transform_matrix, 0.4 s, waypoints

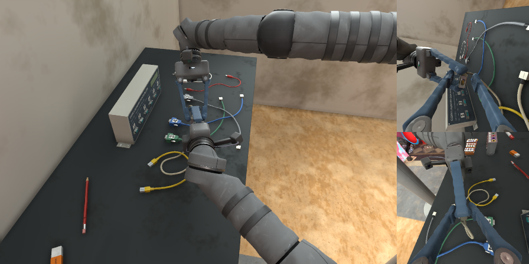R 594 -316 111, -19 71 -68, 97 26 0, 30. L 594 -309 101, 25 -93 -26, -7 25 -97, 47. Camera 485 296 635, 12 -72 -69, -99 -16 0
right matrix: -0.173 0.966 -0.191 0.594 0.655 0.258 0.711 -0.316 0.736 -0.002 -0.677 0.111; gripper: 0.030
left matrix: -0.966 -0.071 0.249 0.594 -0.259 0.246 -0.934 -0.309 0.005 -0.967 -0.256 0.101; gripper: 0.047

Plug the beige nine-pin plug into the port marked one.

right matrix: 0.075 0.997 0.024 0.614 0.703 -0.070 0.708 -0.311 0.707 -0.036 -0.706 0.103; gripper: 0.001
left matrix: -0.966 -0.072 0.249 0.534 -0.259 0.246 -0.934 -0.186 0.006 -0.967 -0.256 0.168
